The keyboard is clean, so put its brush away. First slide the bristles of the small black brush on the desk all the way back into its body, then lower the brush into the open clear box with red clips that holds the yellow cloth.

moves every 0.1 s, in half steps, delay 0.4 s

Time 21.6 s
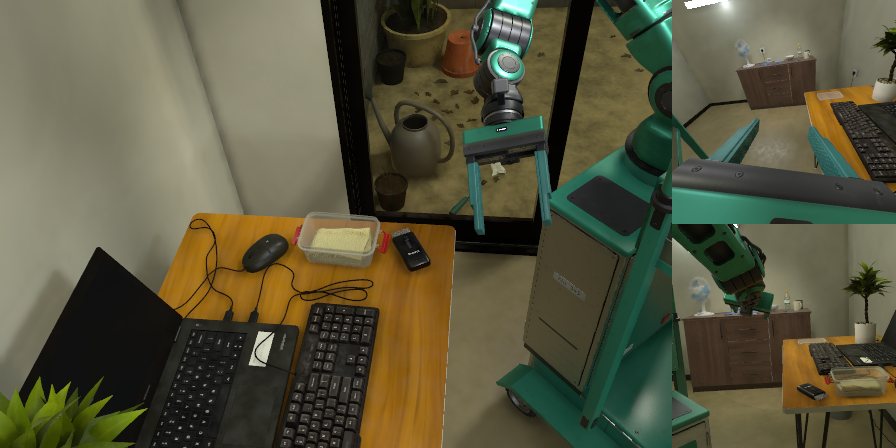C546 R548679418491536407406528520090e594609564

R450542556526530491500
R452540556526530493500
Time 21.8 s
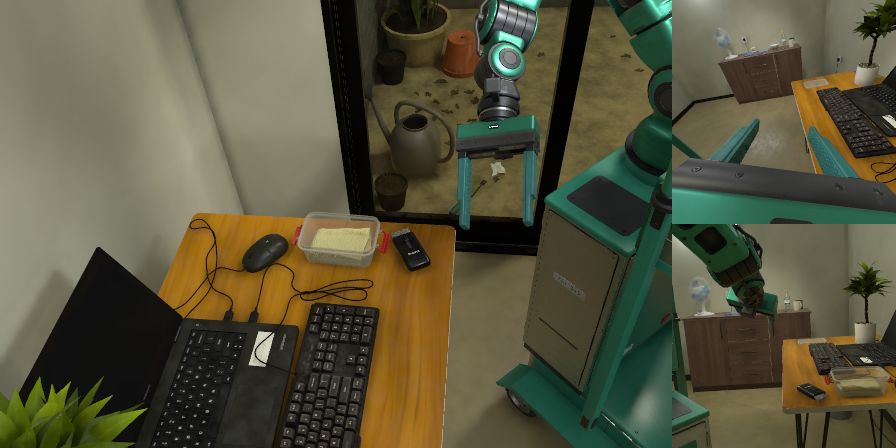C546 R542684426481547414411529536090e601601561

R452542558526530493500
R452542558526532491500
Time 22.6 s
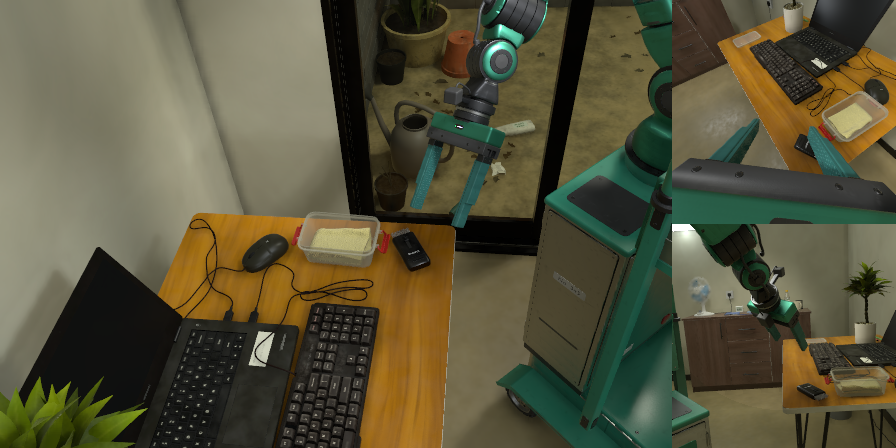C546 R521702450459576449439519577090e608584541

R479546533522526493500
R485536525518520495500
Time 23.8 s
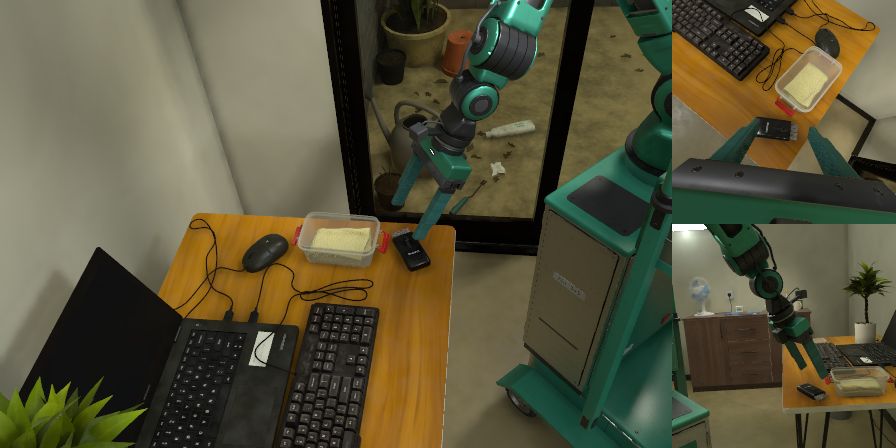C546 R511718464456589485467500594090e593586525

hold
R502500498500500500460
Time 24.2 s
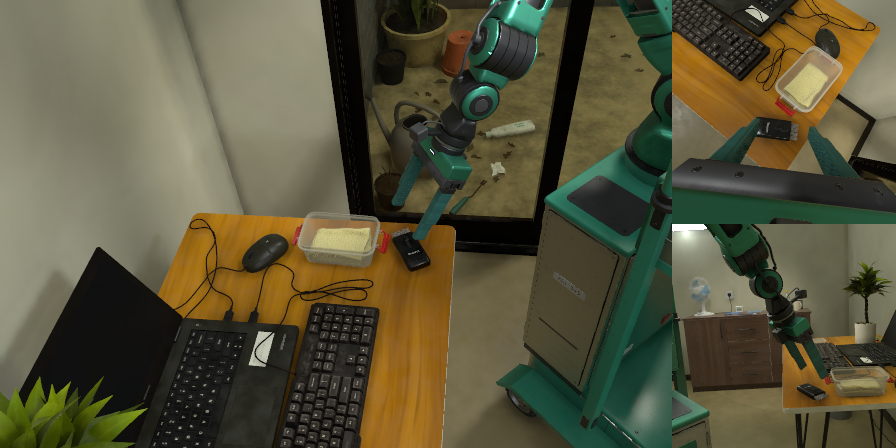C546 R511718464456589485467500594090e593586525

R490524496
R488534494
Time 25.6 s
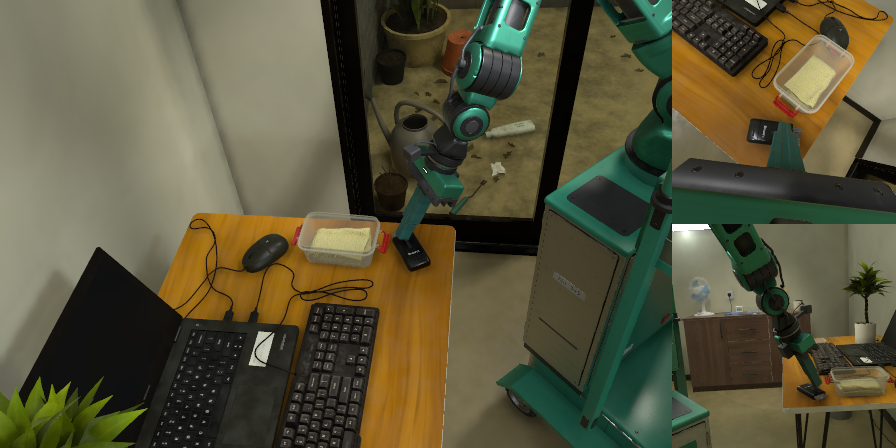C546 R508729463457589485467500594000e583593526

R502508498
R502512498
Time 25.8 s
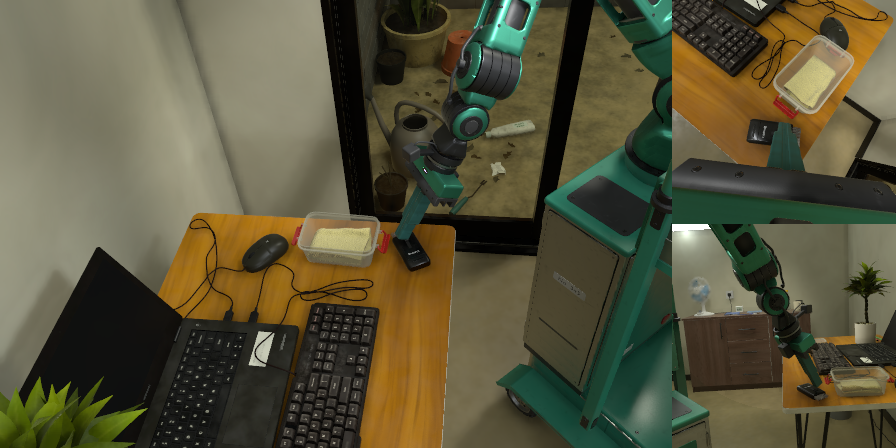C546 R508729463457589485467500594000e583593526

R502514498
R500514498
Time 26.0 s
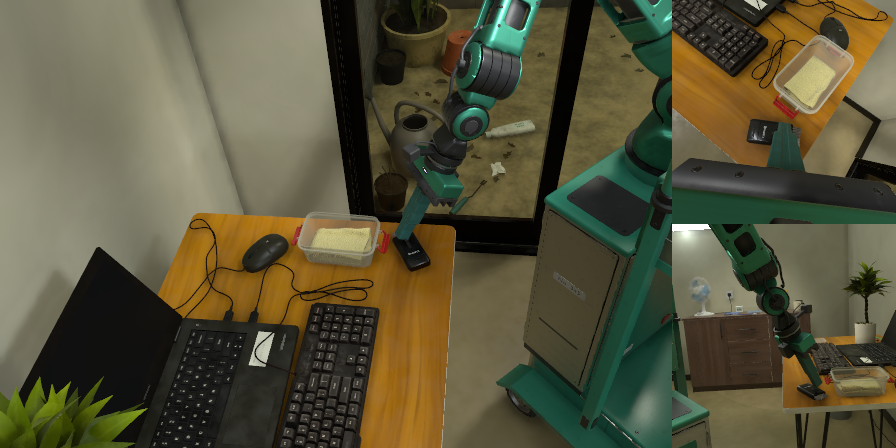C546 R508729463457589485467500594000e583593526

R500516498
hold
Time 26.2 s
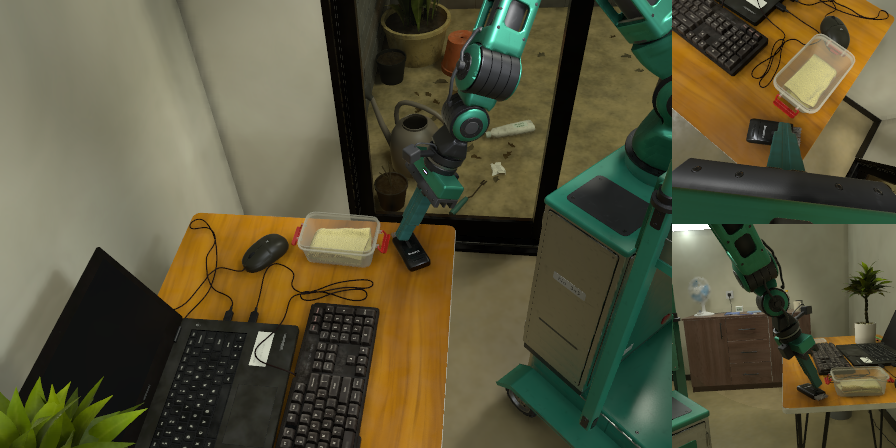C546 R508730463457589485467500594000e582594526

hold
R502514496
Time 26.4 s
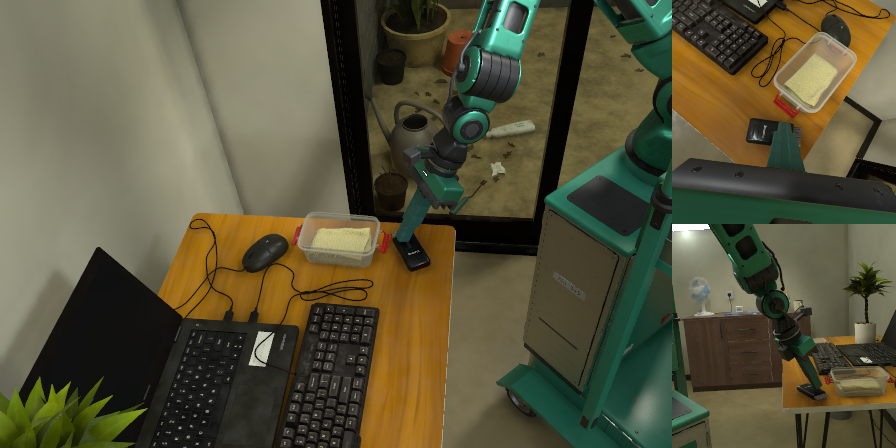C546 R508731463456589485467500594000e582594526

R504514492
R507514486
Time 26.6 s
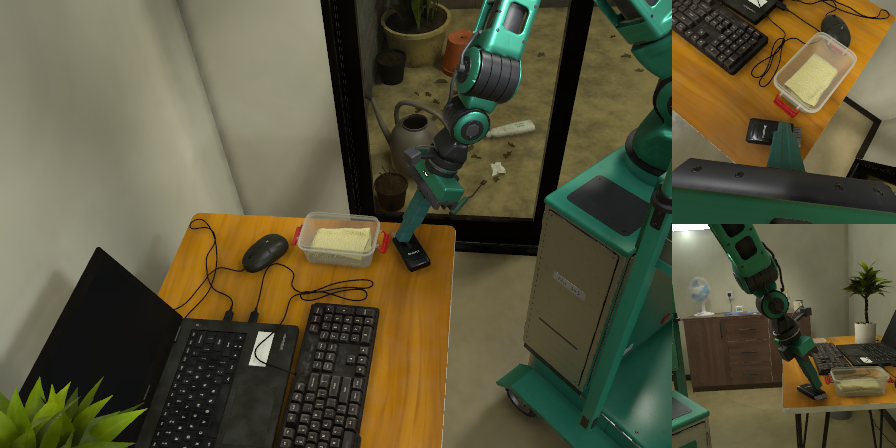C546 R508731463456589485467500594000e582594526

R507516482
R507516482
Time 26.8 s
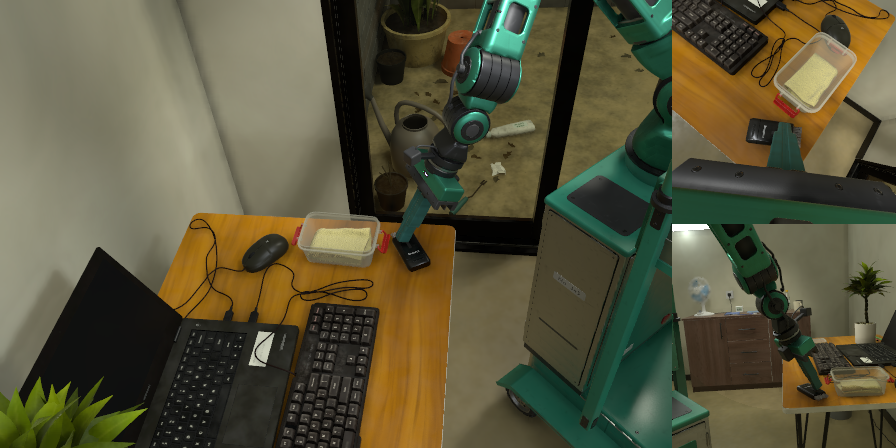C546 R508731463456589485467500594000e582594526

R507516482
R507516484
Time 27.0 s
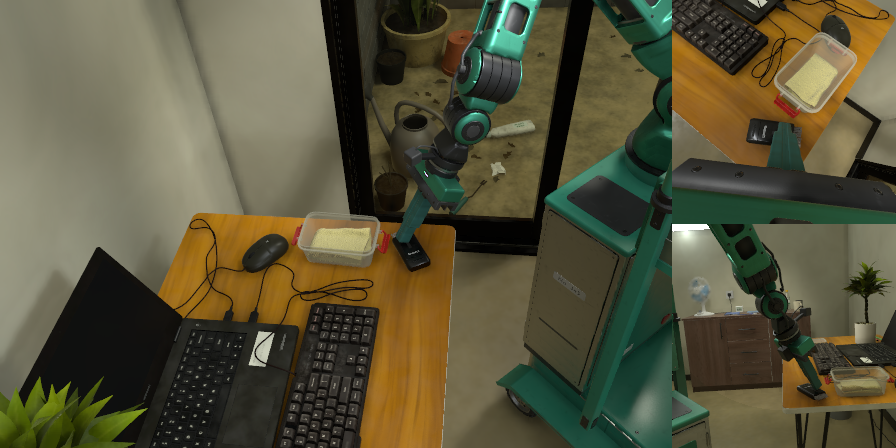C546 R508731462456588485467500594000e582594525

R506516488
R504516492
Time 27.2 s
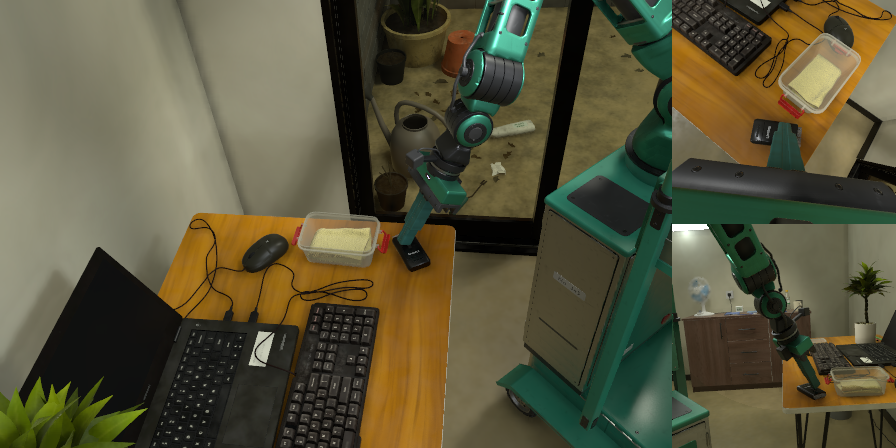C546 R509731460456588484467500594000e581594524

hold
hold
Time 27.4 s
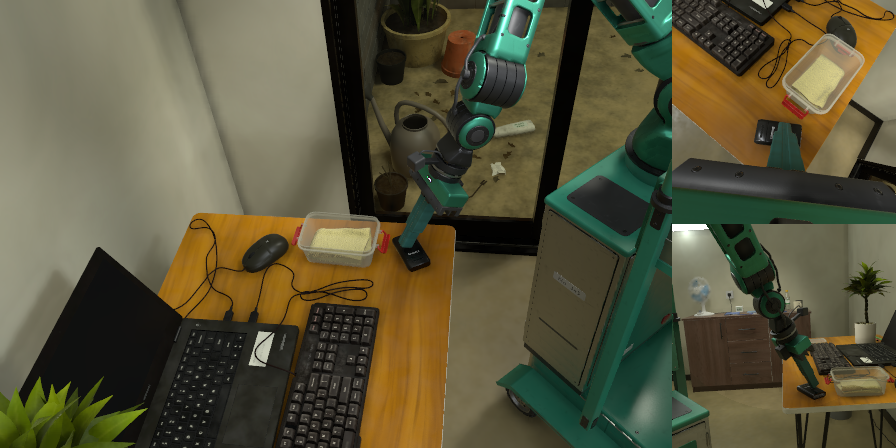C546 R510731458456588484467500594000e581594523

hold
R502494496
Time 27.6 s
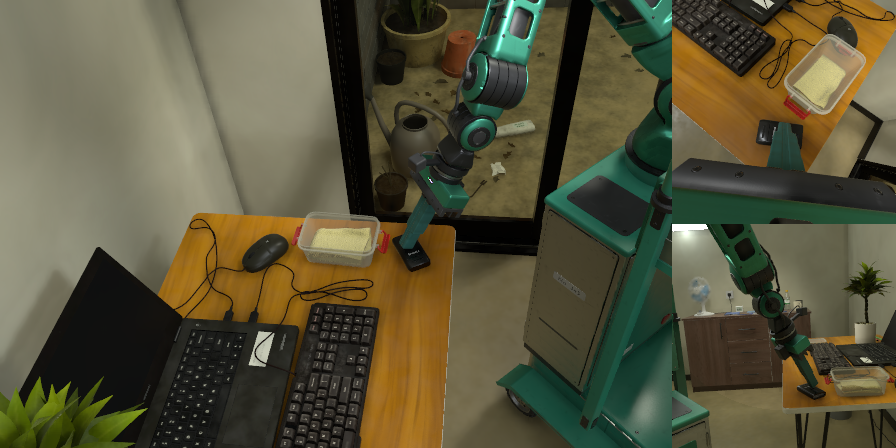C546 R510731458456588485467500594000e580594522

R504488494
R504482494
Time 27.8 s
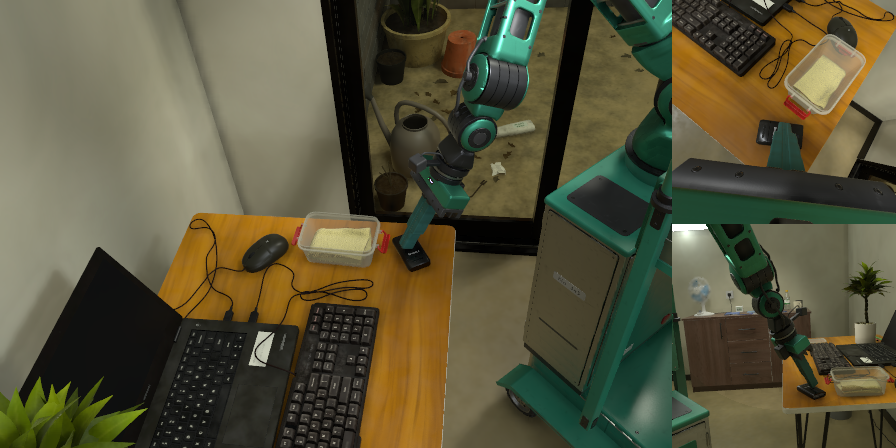C546 R510731458456588485467499594000e580594522

R508480494500500500540
R508482494500500500540
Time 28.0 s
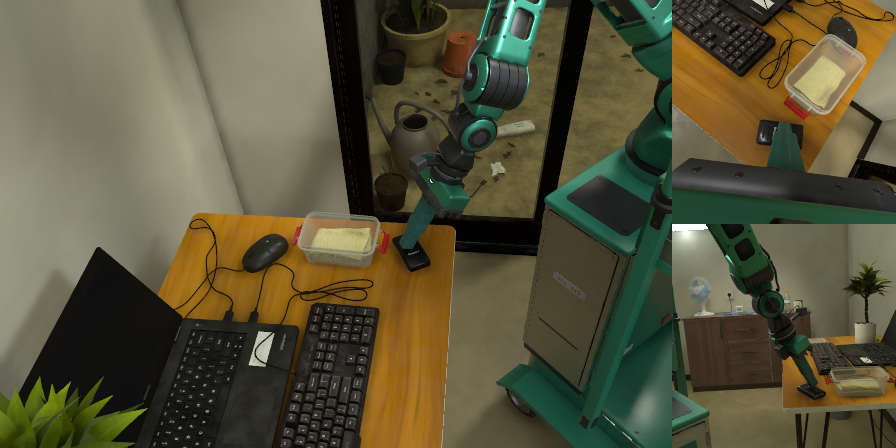C546 R510731458456588485467500594000e580594522

R508488494500500500540
R506494498500500500540
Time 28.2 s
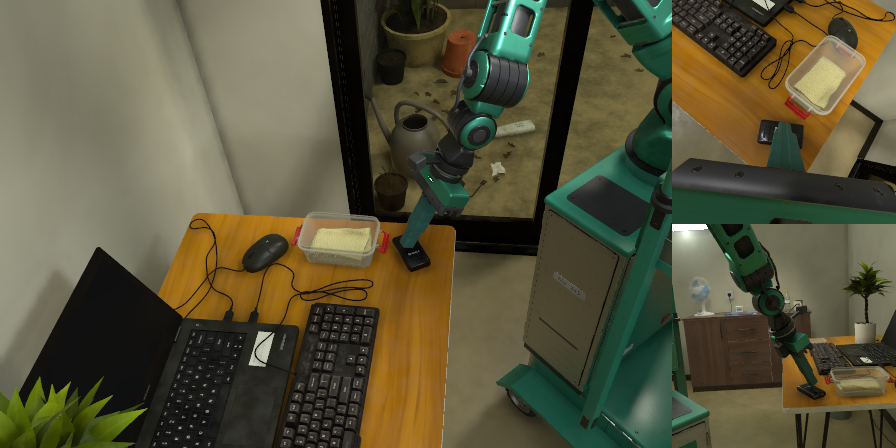C546 R510729457457589485467500594000e582593522

R504496498500500500540
R500500500500500500540
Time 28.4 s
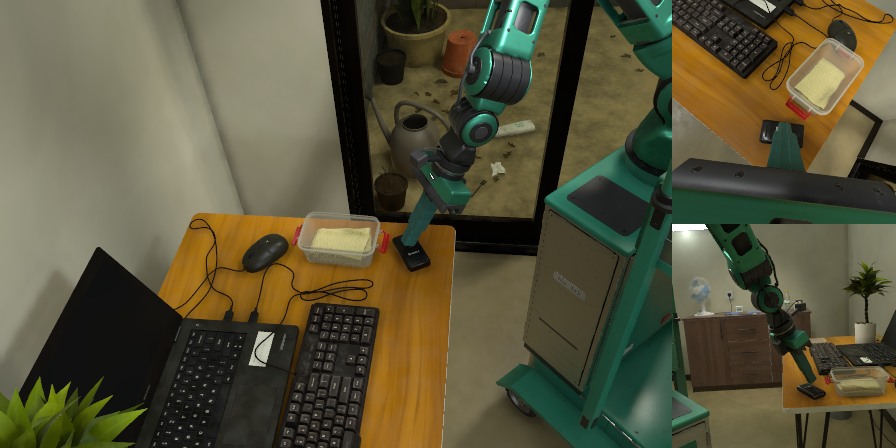C546 R511727457456589485467500594000e583592522

R500500498500500500540
R502500498502500500537
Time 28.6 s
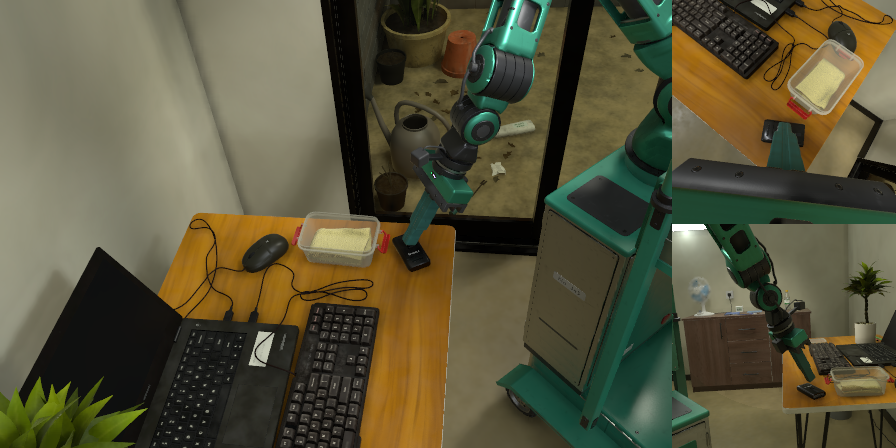C546 R512726457456589485467500594012e584591521

R502498498
R500498498500500500500
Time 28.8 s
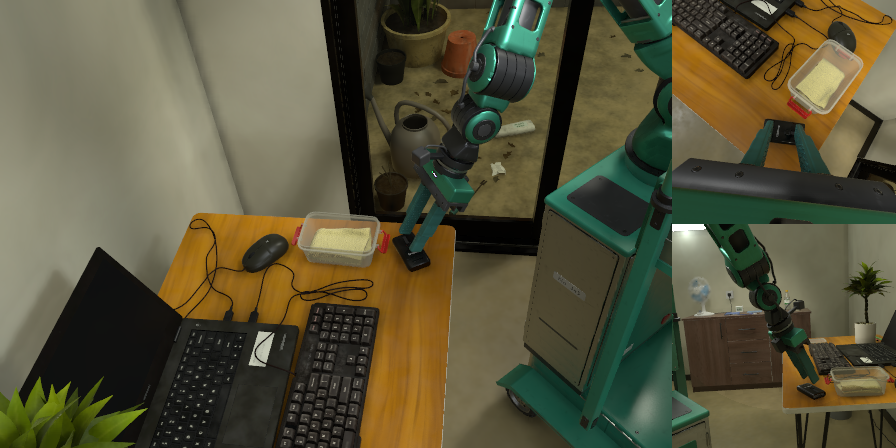C546 R512726457457589484467500594054e585591521

hold
hold
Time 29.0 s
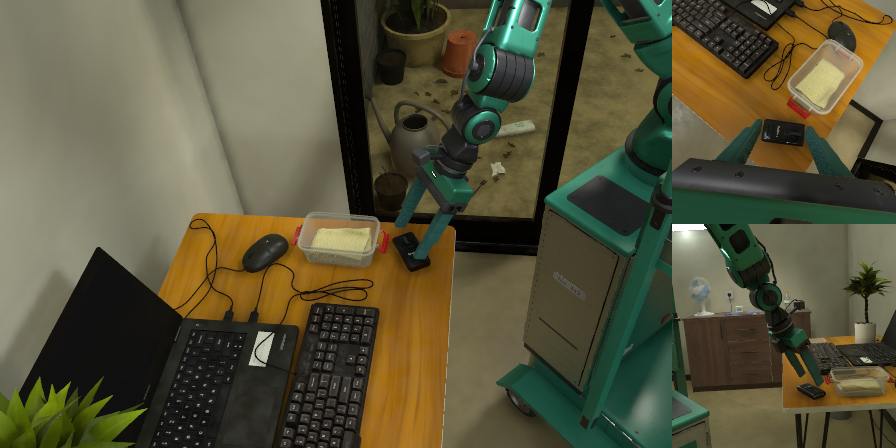C546 R512726457457589484467500594094e584591521

hold
R502508498
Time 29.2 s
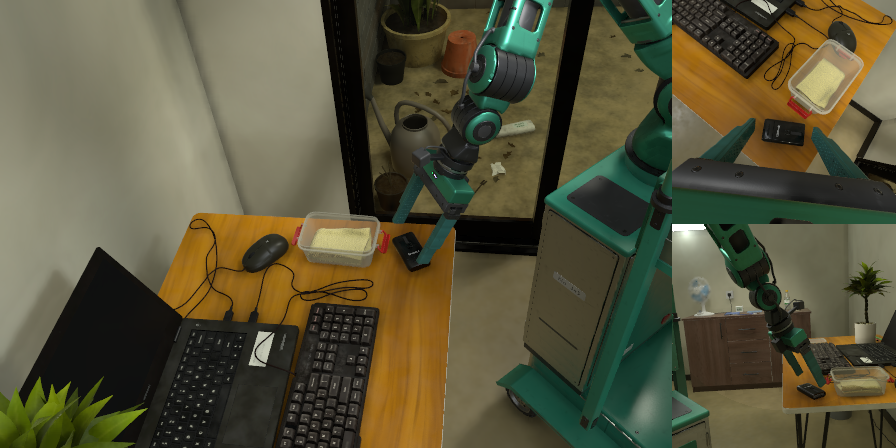C546 R512726457457589485467500594104e584591521

R500518500
R500532500
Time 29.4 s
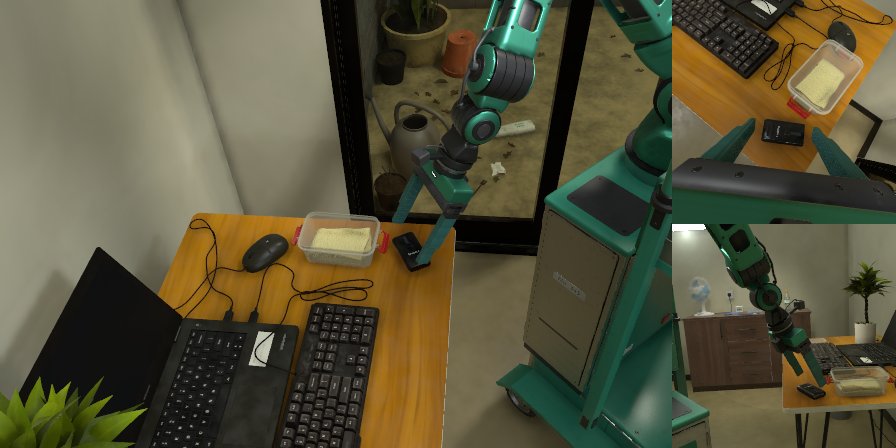C546 R512726457457589485467500594104e584591521

R498538500
R500532498
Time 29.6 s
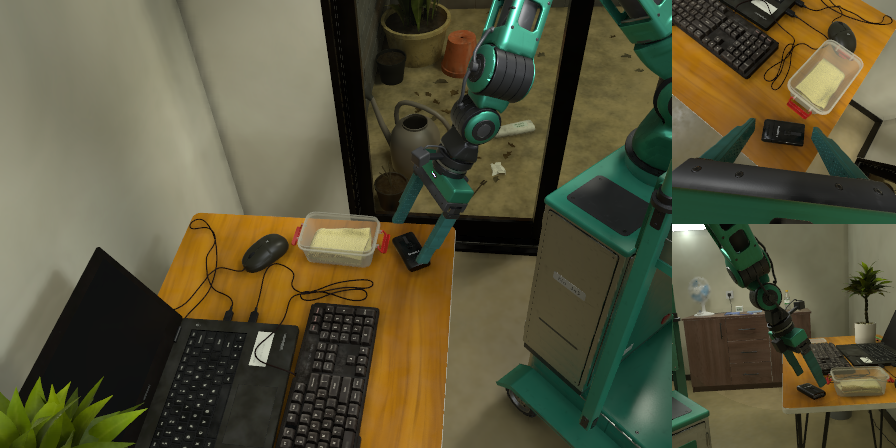C546 R512727457456589485467500594104e584591521

R500520498
hold
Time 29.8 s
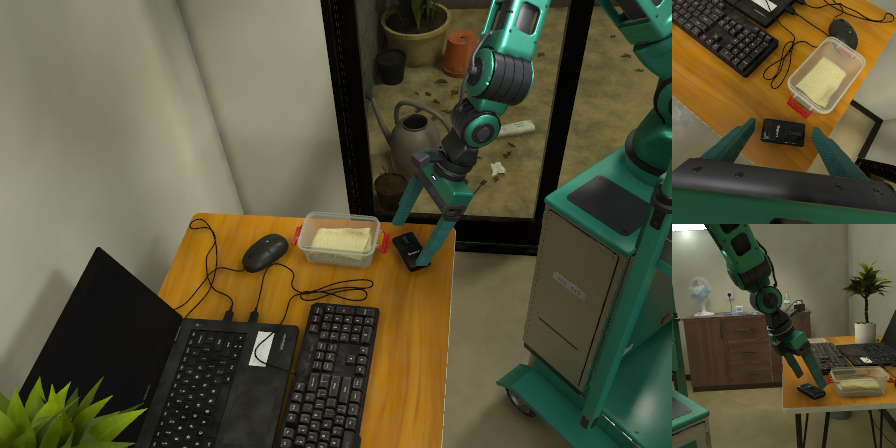C546 R511729457457589485467500594104e583592521

hold
hold
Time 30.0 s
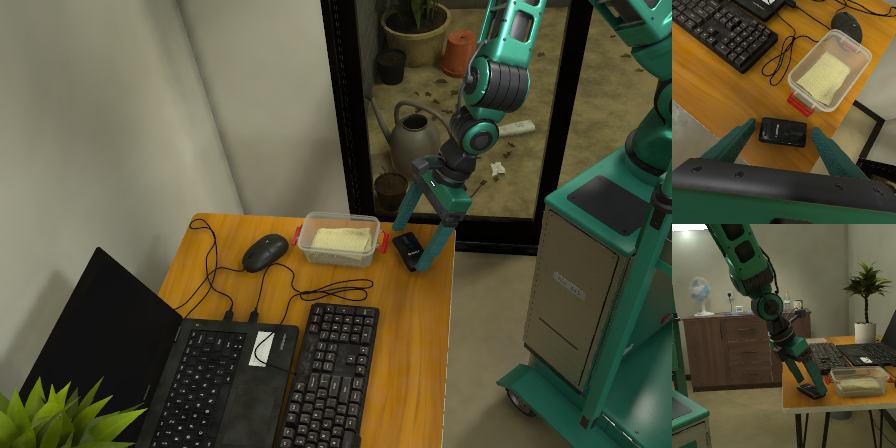C546 R511734457457589485467500594104e579595522

R502500498500500500467
hold
